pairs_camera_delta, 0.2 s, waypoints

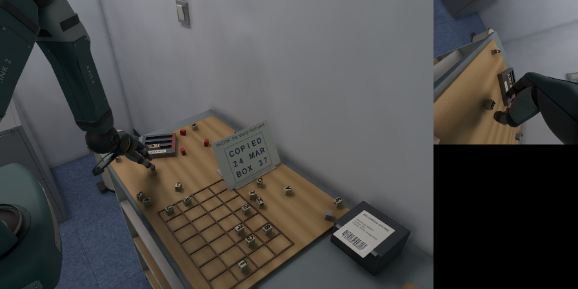R -208 53 966, 56 57 60, -32 -53 79, 16, tips 15 25 124, 15 68 126, 6 44 74. Base. Camera 655, -6 -81 -58

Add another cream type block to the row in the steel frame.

position x=-1 y=+3 z=+2 rotation rx=-2.6 ry=-1.9 rz=-7.4 grip=+1 thumb thumb_x=+0 thumb_y=+0 thumb_z=+0 index index_x=+0 index_y=+0 index_z=+0 middle middle_x=+0 middle_y=+0 middle_z=-1 | base forward=+0 left=+0 turn_left=+0.0
